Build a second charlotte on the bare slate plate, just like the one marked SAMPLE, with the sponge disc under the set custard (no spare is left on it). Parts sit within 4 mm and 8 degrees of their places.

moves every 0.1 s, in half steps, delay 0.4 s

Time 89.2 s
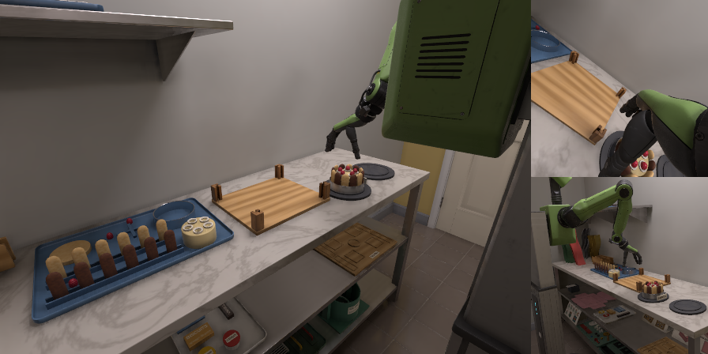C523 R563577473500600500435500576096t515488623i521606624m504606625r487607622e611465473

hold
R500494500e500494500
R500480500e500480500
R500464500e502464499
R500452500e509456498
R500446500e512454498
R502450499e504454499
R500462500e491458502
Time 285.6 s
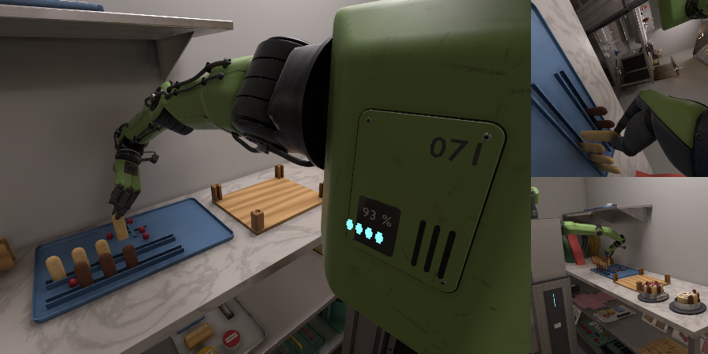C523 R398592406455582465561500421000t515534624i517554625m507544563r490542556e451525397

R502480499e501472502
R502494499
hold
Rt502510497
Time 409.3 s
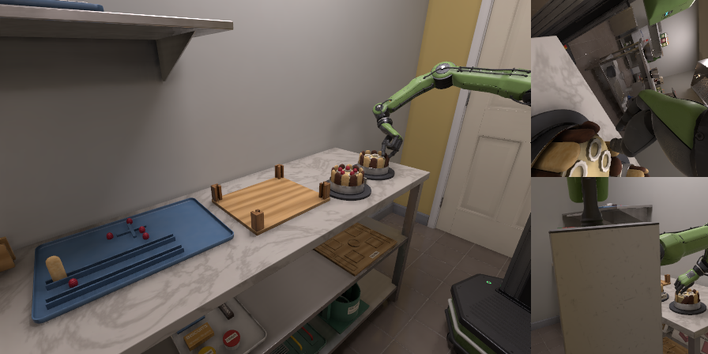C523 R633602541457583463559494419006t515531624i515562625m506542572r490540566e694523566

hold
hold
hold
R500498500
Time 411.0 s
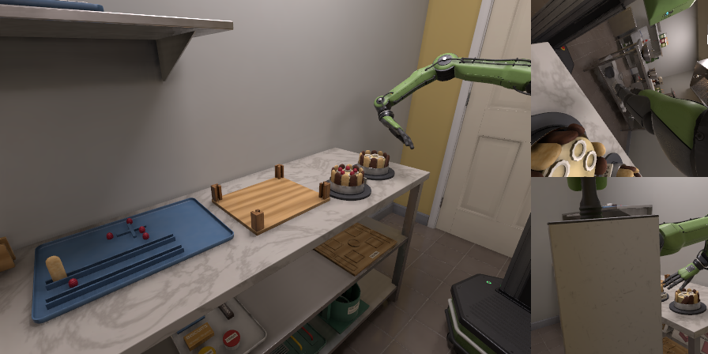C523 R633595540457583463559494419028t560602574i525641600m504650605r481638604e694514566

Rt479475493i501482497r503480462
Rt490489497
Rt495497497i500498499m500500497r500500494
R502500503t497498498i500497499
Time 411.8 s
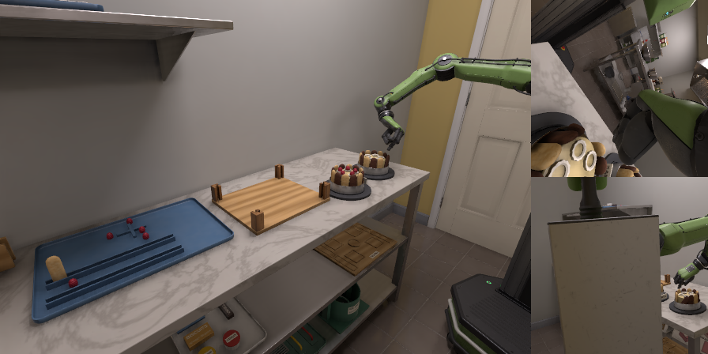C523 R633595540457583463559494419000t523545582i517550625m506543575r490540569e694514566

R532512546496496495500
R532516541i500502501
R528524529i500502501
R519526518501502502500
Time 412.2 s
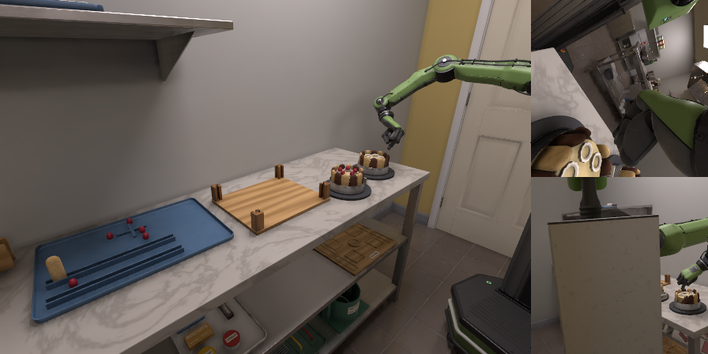C523 R636596545459582460559491420000t522544581i517547624m506544574r490541566e695517567

R513520510
R508512504
hold
hold
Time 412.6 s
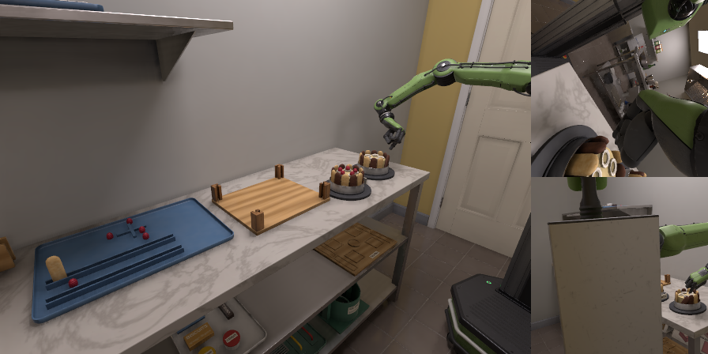C523 R643600553461582458561489421000t521544580i518547624m506544574r490541566e698520569

hold
R500506500501500502500
R500512500504502502500
R499514498504502502500
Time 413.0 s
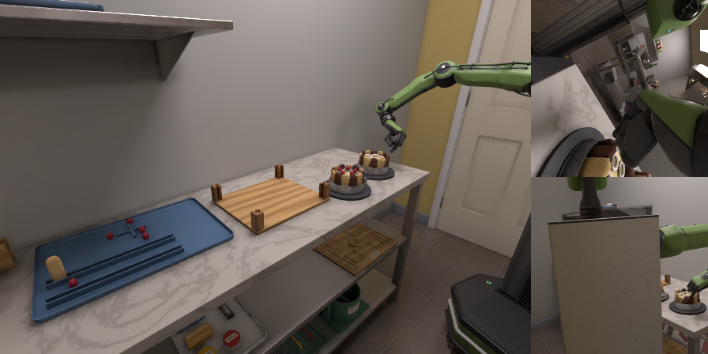C523 R645603555460582459560489421000t521544580i518547624m506544574r490541566e699522570

R499514498504502502500
R498510497504502502500
R496508495
R495506494502502503500
R493506495
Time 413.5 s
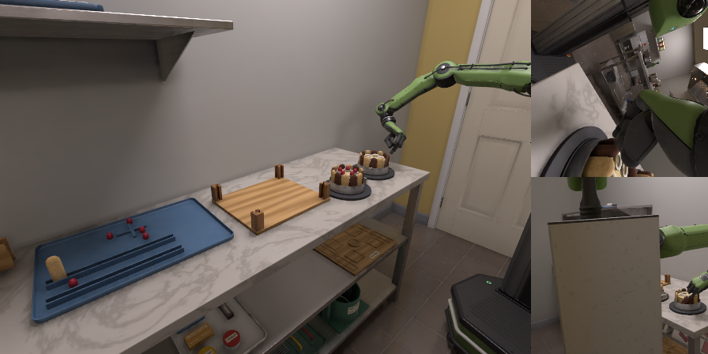C523 R645605555459582461559492420000t521544580i518547624m506544574r490540566e699522570

R493504495501502502500
R495500494503500500500
R495500494
R497500493
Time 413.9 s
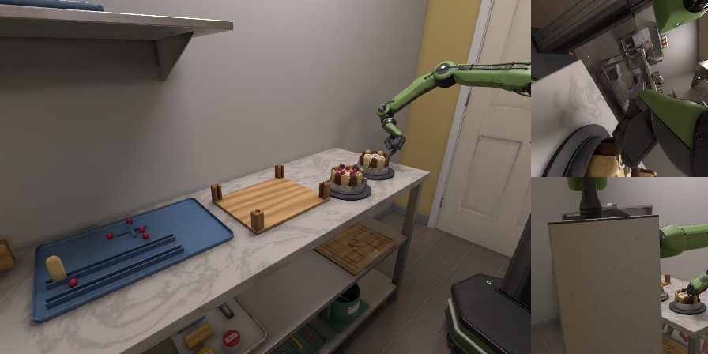C523 R644607554457582463559494419000t521544580i518547624m506544574r490541566e699522570

R495500491
R494498489500502500500
R494500489
R495500491501500502500
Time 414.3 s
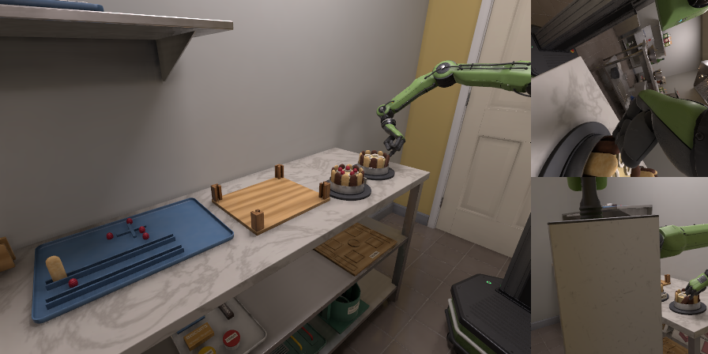C523 R643607553456583465558496419000t521544580i518548624m506544574r490541566e698522570

R495500491
R494500489
R494500489501502502500
R494500489
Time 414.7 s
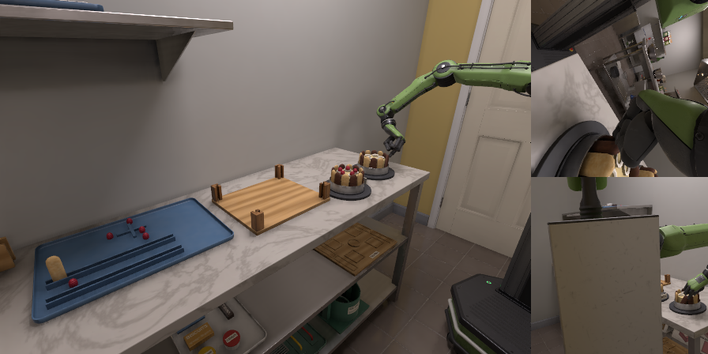C523 R642607551456583465557496418000t521544580i518548624m506544574r490541566e698521569

R497498493
R496498495
R496500495
R497500493501500502500
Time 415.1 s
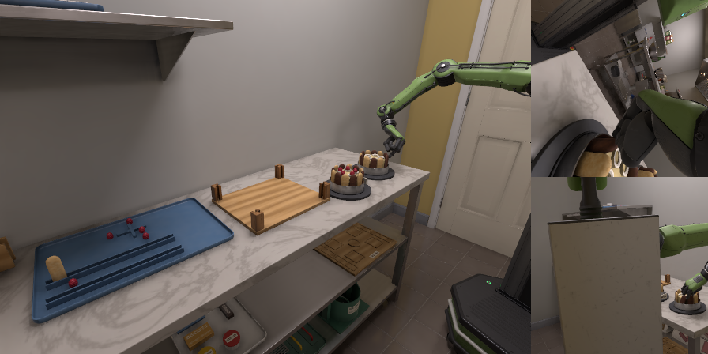C523 R640607549455583466557498418000t521544580i518548624m506544574r490540566e697520569

R495500491
R494500492
hold
R499500498
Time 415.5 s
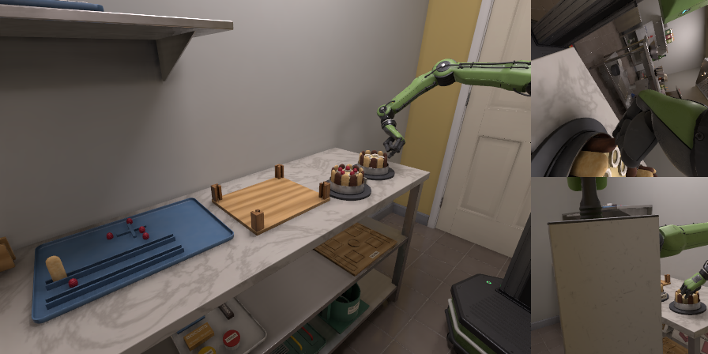C523 R639607548455583467557498418000t521544580i518548624m506544574r490541566e697520569

hold
hold
hold
hold
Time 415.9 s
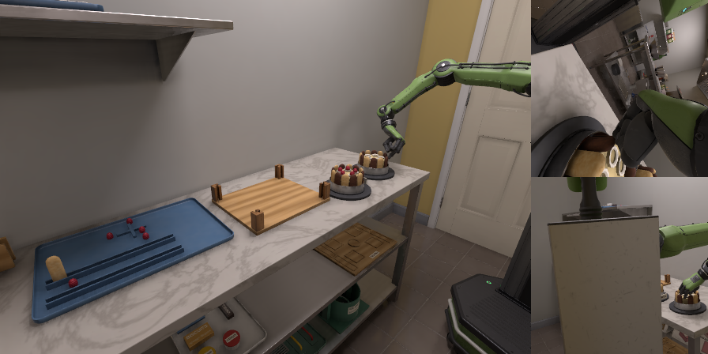C523 R638608546454583467557499418000t521544580i518548624m506544574r490541566e697520568

R500496500e500492500
R500482500e500478500
R502466499e500466500
R502456499e500458500
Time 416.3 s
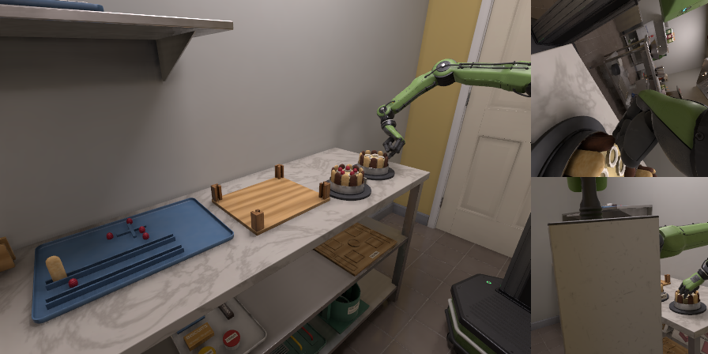C523 R638607546454582467557499418000t521544580i518548624m506544574r490541566e697520568

R502456499e500456500
R500464500e500458500
R500478500e500474500
Re500490500
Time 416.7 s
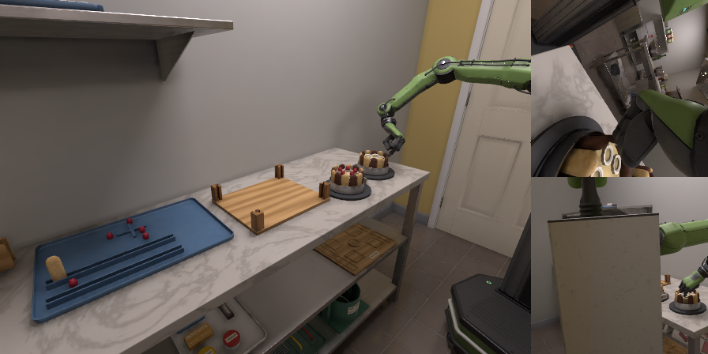C523 R638604546454583467557499418000t521544580i518548624m506544574r490541566e696516568

R500500500500502500500
hold
hold
hold
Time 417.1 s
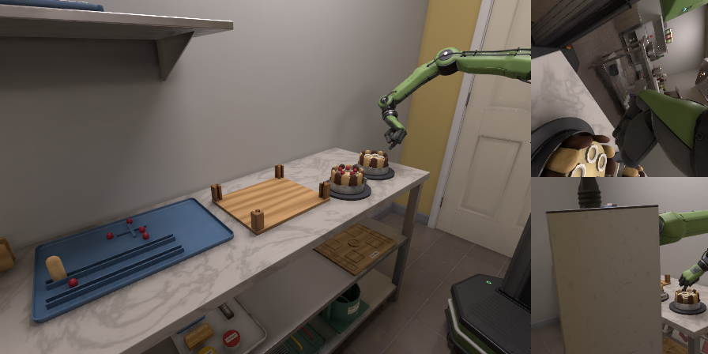C523 R638596546454583467557499418000t521544580i518548624m506544574r490540566e696509568

Rt500501503i499504501
Rt499497520i497519504
Rt497479539i497540503
Rt495455540i498549500
Rt496451524i500541495
hold
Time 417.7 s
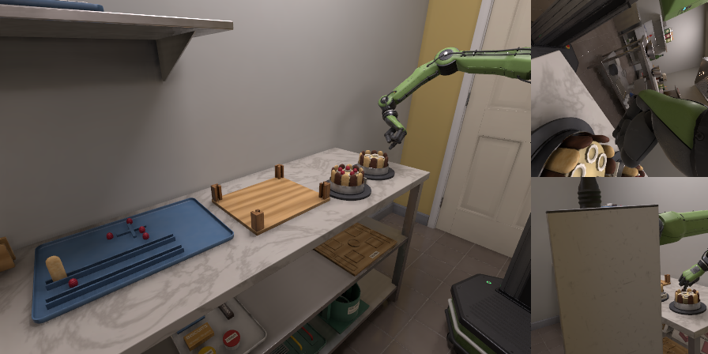C523 R638596546454583467556499417000t521544581i518548625m506544574r490541566e697509569

Rt499482498
Rt499491498
hold
R499496498503498500500t500511501i500494500
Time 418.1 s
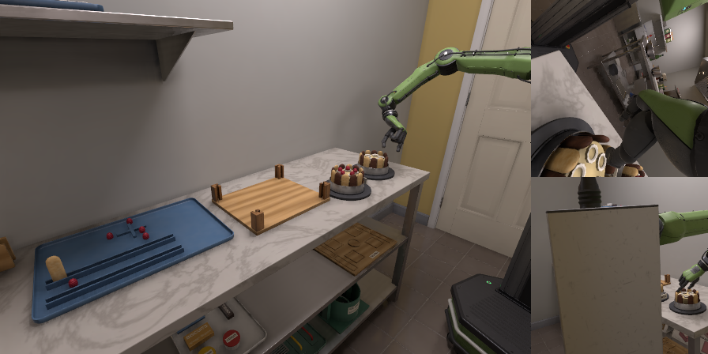C523 R638596546454583467556499417047t516507625i515594627m506544574r490541566e697509569

R495488497505492496500i500489500
R491476492508486494500t500514501
R484468487510482490500t500511500i500490500
R482462484513478487500t500511500i500488500
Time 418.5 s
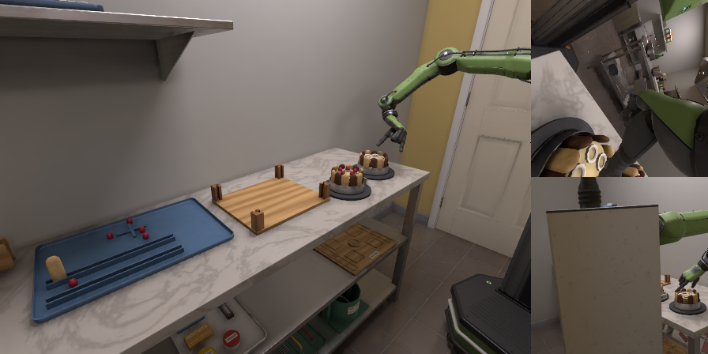C523 R638596546454583467556499417069t515488623i515601625m506544574r490541566e697509569

R482464481513478487500t500511500i500488500
R485470481510482490500t500511500i500489500
R492478486507488492500t500510500i500488500
R495486491505494496500t500509500i500488500
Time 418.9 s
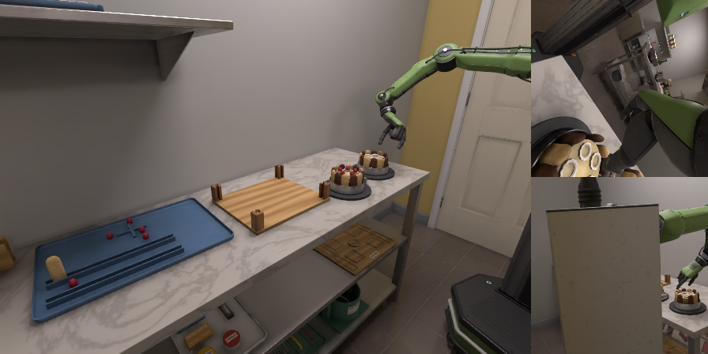C523 R637592545460586468564500423048t515504625i515589625m506544574r490540566e691504564

Rt500509500i500494500
Rt500509500i500495500
R500500500500500500500t500503499i500494499m500500499
Rt500502500i500497500m500501500
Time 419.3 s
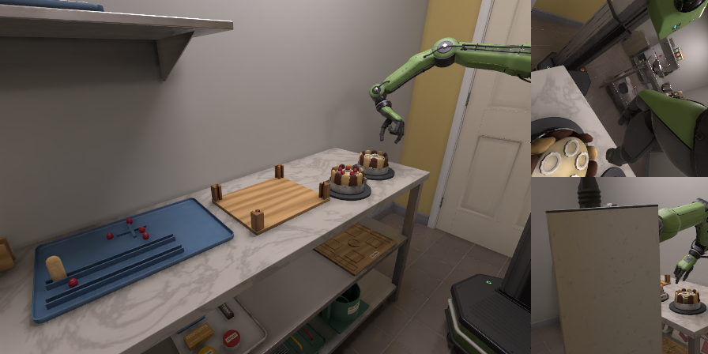C523 R634586542472591470573500432027t515517625i515575626m506543574r490540566e683500555

R500502500t500503499i500497499m500501500
R500514500t500508499i500495499m500500499r500500498e499512498
R502530499t500501500i500499500m500499500r500499500e499530498
R500546500t500503499i500497499m500499499r500500499e499542498
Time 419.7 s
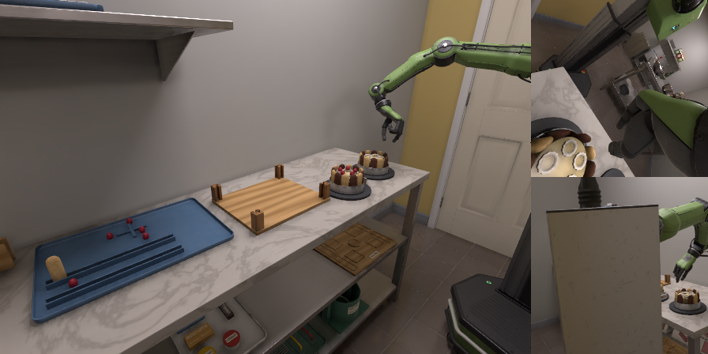C523 R634585541472591470574500433013t515526625i515566626m506543574r490540566e683500554

R498554501t500498501i500504501m500500501r500500501e499546498
R500556500e499548498
R499552498i499504501e499546498
R499546498t500499500e499544498
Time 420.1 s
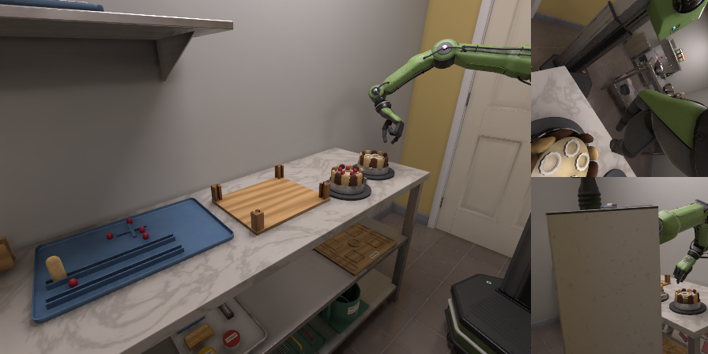C523 R634588541472591470574500433006t515531624i516561625m506544573r490540565e682503554

R497540500e499544498
R497530500e499540498
R498514501
R500502500
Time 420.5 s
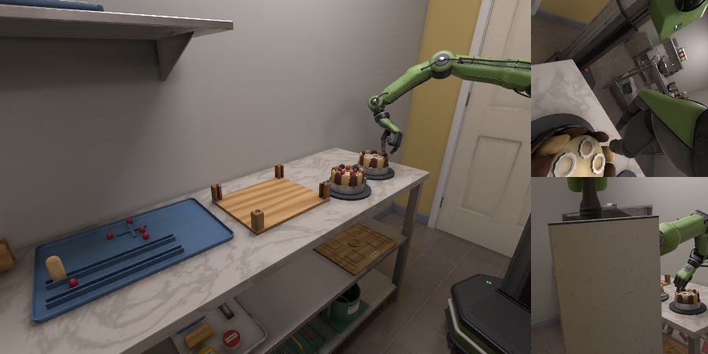C523 R634600541472591471574501433010t515529625i516564626m506544574r490540566e682513554

hold
hold
hold
Rt500504500i501496500
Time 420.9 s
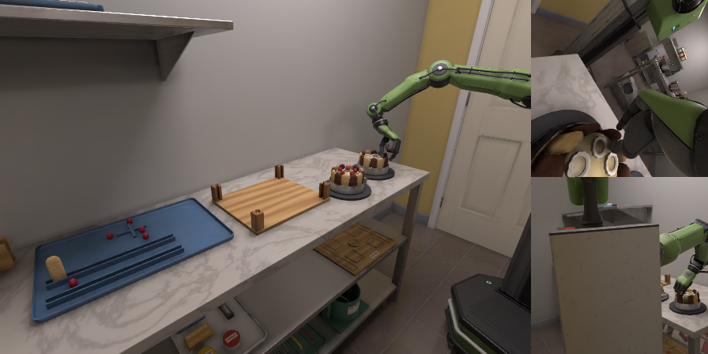C523 R634606541473591470574500433011t515529624i515565626m506544574r490540566e682521554

Rt500505500i501495500
Rt500505500i501494500
Rt500505500i500495500
Rt500504500i500495500
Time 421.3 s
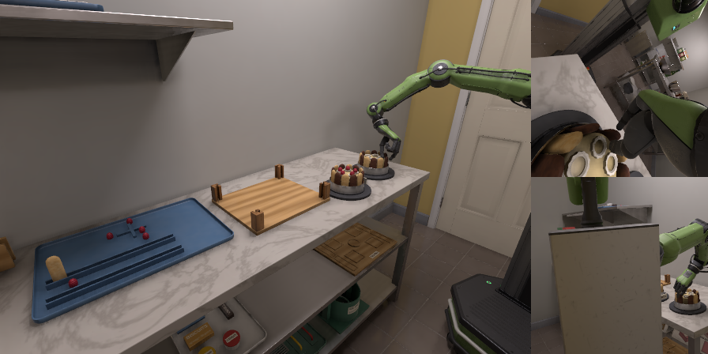C523 R634606541472591470574500433011t515529624i515565626m506544574r490540566e683521554

Rt500505500i501494500
Rt500503499i501496499
Rt500507497i501492496m500500498r500500498
Rt501510496i501490495m500500497r500500497
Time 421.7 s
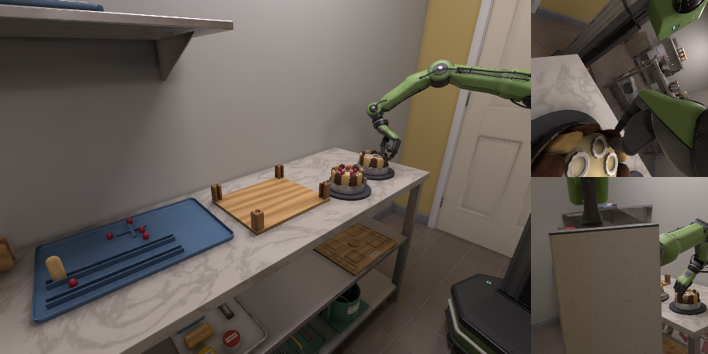C523 R634606541472591470574500433003t515534624i516559626m506544574r490540566e683521554

Ri501491496m500500497
Rt501511497i501490497m500500497r500500497
Rm500500497r500500497
Rm500500497
